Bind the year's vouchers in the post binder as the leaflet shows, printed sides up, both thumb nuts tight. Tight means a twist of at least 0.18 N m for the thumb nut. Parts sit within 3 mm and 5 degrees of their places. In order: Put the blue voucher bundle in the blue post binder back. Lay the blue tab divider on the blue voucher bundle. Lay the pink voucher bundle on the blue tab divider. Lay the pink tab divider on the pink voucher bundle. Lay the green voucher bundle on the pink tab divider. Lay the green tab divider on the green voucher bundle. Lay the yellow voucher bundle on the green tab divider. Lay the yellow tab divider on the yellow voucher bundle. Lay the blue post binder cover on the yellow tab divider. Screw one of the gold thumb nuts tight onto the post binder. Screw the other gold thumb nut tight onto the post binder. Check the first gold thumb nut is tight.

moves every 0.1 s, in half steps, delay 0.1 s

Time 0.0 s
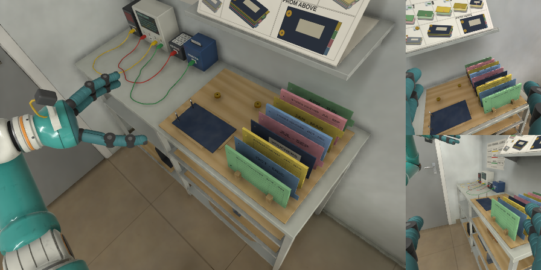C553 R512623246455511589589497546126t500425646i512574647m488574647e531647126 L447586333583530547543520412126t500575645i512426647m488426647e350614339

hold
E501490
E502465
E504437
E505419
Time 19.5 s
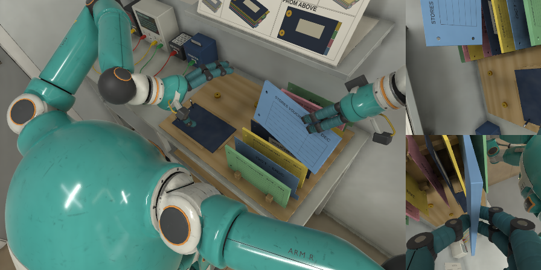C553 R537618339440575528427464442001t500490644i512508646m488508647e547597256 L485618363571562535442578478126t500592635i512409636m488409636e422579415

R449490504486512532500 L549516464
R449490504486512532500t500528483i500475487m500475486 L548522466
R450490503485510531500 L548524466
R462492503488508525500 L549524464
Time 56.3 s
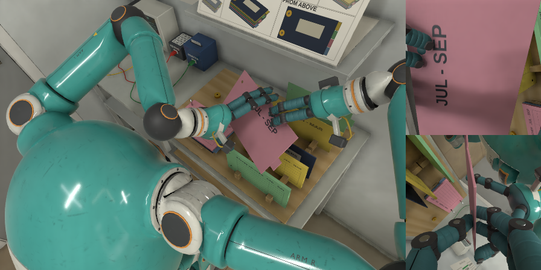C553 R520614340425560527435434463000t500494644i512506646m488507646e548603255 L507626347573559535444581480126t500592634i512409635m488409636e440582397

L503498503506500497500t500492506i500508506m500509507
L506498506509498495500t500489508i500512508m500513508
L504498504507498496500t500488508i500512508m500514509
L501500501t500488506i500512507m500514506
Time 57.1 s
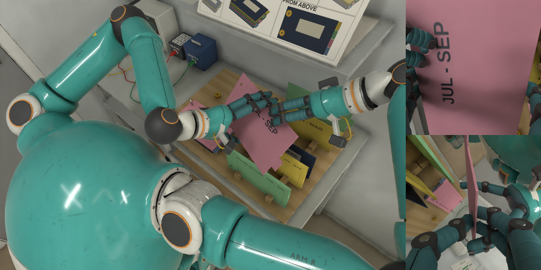C553 R520614340425560527434434463000t500494644i512506646m488507646e548603255 L508626348574555538447583484126t500573645i512424645m488426646e440581396

Lt500471505i500524505m500525505
Lt500472505i500530507m500531505
Lt500475504i500523506m500524504
Lt500481504i500518505m500519504
Lt500485504i500514505m500515504
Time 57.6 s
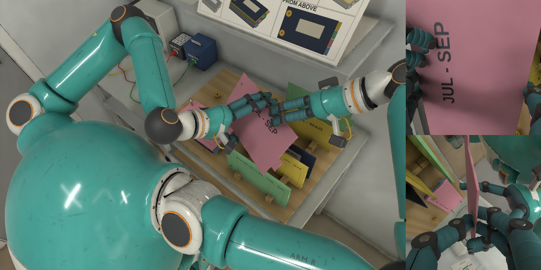C553 R520614340425560527434434463000t500494645i512506646m488506646e548603255 L508626348574555538447583484125t500570647i512427646m488429646e440581396

Lt500489503i500512504m500513503
Rt500521487i500482490m500482490 Lt500493502i500509503m500510503
Rt500508496i500493497m500494497 Lt500494502i500508503m500509503
Rt500499500i500501500m500501500 Lt500494502m500508503
Rt500498500i500502500m500502500 Lt500495502i500507503
Rt500497500i500503500m500503500 Li500507502
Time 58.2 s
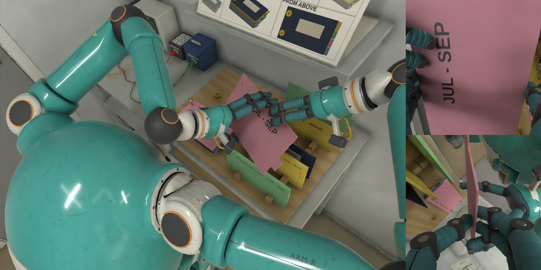C553 R520614340425560527435434463000t500492645i512508646m488508647e548603255 L508626348574555538447583484126t500572646i512426646m488428646e440581396

Rt500497500i500504500m500504500 Lt500492502m500508502
Rt500490500i500509500m500509500 Lt500489503i500507502m500508502
Lt500488503i500507502m500508502
Rt500494500 Lt500490503
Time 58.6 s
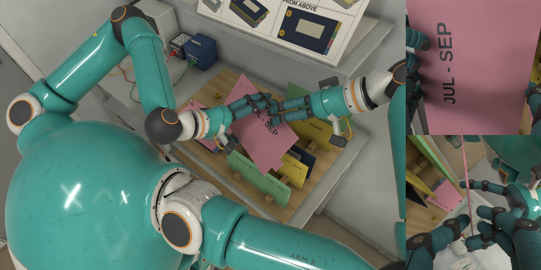C553 R520614340425560527435434463012t500485645i512514646m488514646e548603255 L508626348574555538446583484126t500572646i512428646m488429646e440581396

Lt500492503i500506502m500507502
Lt500493502i500505502
Rm500501500 Lt500494502m500506502
R504498499 Li500504502
R514490495
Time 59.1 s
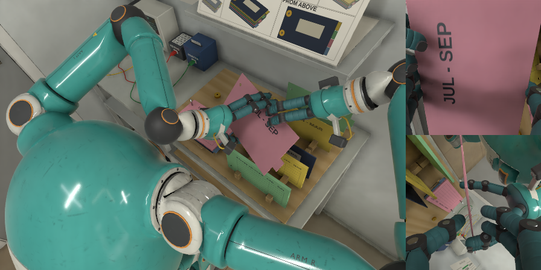C553 R520614340425560527435434463019t500481645i512517646m488518646e548603255 L508626348574555538446583484126t500572646i512427646m488429646e440581396

R526482489500498497500 L497500503499500501500
R532486478504494490500 L488506514497498506500t500493503
R532498470509492483500 L478514529491496511500t500492503i500505502m500507502
R521514469512490478500 L465522547487492518500t500491503
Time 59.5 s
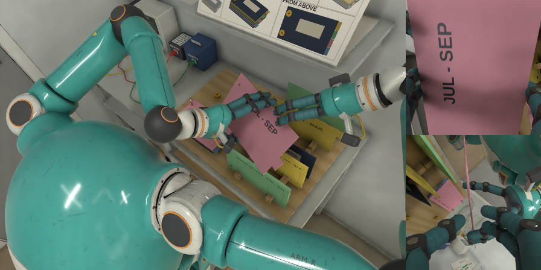C553 R525611337426562526433437460020t500481645i512517646m488518646e548603255 L507626349573557538445582483126t500573646i512427647m488429646e439582397

R508524473512488478500 L455528563484488524500t500489503i500507502m500509502
R501530475512488478500 L449530568481488526500t500487504i500508503m500510503
R501532475513490476500e489526477 L447530569480488525500
R501532475513490476500 L449530568481488526500t500489503i500508502
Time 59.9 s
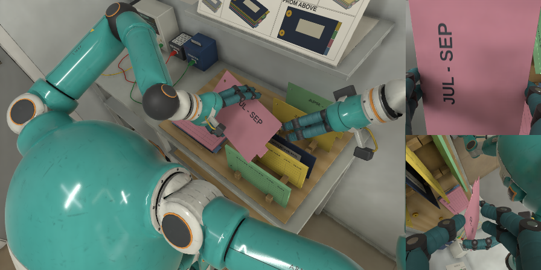C553 R528616331435571527428452450020t500481645i512517646m488518646e546608252 L497632362560572535435569469126t500572646i512427647m488429646e431586409

R498532474512488478500 L450530567481488526500t500490503
R498534474510488476500 L450532570481486526500
R501534475510488476500 L449532571481486526500
R501532475512488478500 L450534570481488526500
